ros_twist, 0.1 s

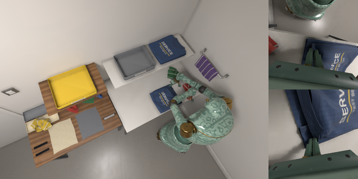R 577 -85 775, 2 35 -94, 4 94 35, 2. L 360 -79 774, 1 34 -94, 5 94 34, 6. Base. Camera 224 781 2344, 31 -26 -92, -50 -86 7

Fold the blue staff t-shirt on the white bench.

right_twist: {linear: {x: 0.005, y: 0.003, z: 0.006}, angular: {x: -0.31, y: 0.03, z: 0.00}}
right_gripper: {position: 0.014}
left_twist: {linear: {x: -0.005, y: 0.000, z: -0.003}, angular: {x: -0.29, y: 0.03, z: -0.01}}
left_gripper: {position: 0.014}
cmd_vel: {linear: {x: 0.000, y: 0.000}, angular: {z: 0.00}}
